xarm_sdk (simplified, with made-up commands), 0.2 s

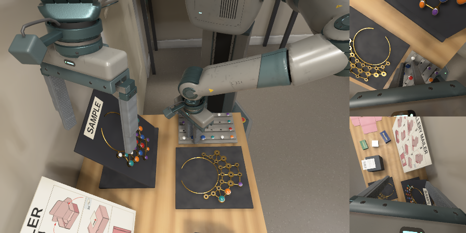R 808 -31 352, 25 0 -97, 0 -100 0, 128. L 550 64 20, 0 0 -100, -43 -90 0, 24. Base. Camera 961 211 697, -55 -28 -79, -40 91 -5
right.set_servo_cartesian([808.5, -30.8, 351.9, 179.9, -14.3, 0.1])
right.set_gripper_position(850)
left.set_servo_cartesian([549.9, 63.7, 20.3, -179.9, 0.3, -25.7])
left.set_gripper_position(161)
base.move(0.0, 0.0, 0.0)

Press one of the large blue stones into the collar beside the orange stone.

right.set_servo_cartesian([808.5, -31.0, 351.9, 179.9, -14.2, 0.1])
left.set_servo_cartesian([550.6, 63.3, 20.3, -180.0, -0.1, -25.7])
left.set_gripper_position(2)
base.move(-0.1, -0.2, 0.0)
